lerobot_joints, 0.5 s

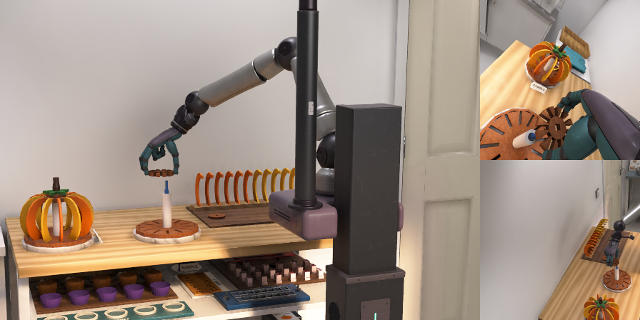R joints -8 42 33 81 9 35 -54, 527 374 203, 0 0 -100, 23 97 0, 73, tips 15 2 124, 23 91 125, 6 91 125, -10 43 56, -22 41 51. Torso joints 770. Base. Camera -1805 968 637, 93 -34 -17, -34 -94 0
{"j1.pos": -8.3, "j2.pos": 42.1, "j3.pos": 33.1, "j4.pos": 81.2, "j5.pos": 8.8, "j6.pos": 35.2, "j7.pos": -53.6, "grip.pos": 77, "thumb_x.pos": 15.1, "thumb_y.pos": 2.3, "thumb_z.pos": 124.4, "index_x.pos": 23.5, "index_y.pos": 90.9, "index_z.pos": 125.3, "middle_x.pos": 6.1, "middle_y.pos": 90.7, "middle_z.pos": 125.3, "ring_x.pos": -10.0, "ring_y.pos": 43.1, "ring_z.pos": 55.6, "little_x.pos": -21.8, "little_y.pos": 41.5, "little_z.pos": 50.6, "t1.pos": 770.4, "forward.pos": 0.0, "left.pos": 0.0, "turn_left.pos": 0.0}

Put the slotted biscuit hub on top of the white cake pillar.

{"j1.pos": -6.2, "j2.pos": 41.8, "j3.pos": 34.5, "j4.pos": 88.8, "j5.pos": 9.2, "j6.pos": 28.6, "j7.pos": -56.2, "grip.pos": 61, "thumb_x.pos": 15.1, "thumb_y.pos": 13.2, "thumb_z.pos": 124.5, "index_x.pos": 22.8, "index_y.pos": 86.5, "index_z.pos": 125.6, "middle_x.pos": 6.3, "middle_y.pos": 84.9, "middle_z.pos": 124.4, "ring_x.pos": -10.4, "ring_y.pos": 42.5, "ring_z.pos": 55.6, "little_x.pos": -21.4, "little_y.pos": 41.5, "little_z.pos": 50.6, "t1.pos": 770.4, "forward.pos": -0.2, "left.pos": -0.1, "turn_left.pos": 0.0}
